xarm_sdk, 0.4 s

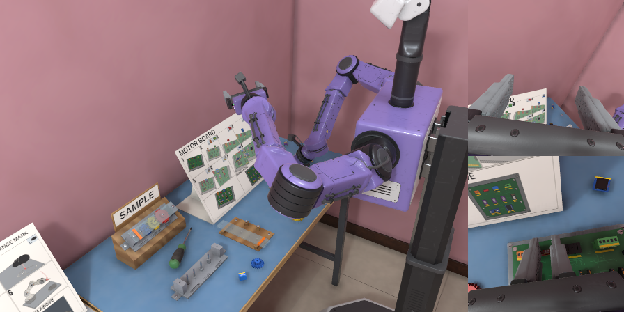R 476 -170 51, 65 -5 -76, -8 -100 0, 18. L 502 107 500, 67 -74 -7, -72 -67 18, 94. Base. Camera -113 1157 987, 46 -73 -51, -86 -51 -4
right.set_servo_cartesian([476.1, -170.2, 51.3, -179.8, -40.5, -4.8])
right.set_gripper_position(166)
left.set_servo_cartesian([501.7, 106.7, 499.6, 111.3, -79.1, 21.5])
left.set_gripper_position(850)
base.move(0.0, 0.0, 0.0)

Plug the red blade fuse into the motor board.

right.set_servo_cartesian([475.4, -170.7, 49.8, -179.7, -39.9, -4.8])
right.set_gripper_position(264)
left.set_servo_cartesian([503.5, 106.4, 499.0, 111.6, -79.0, 21.2])
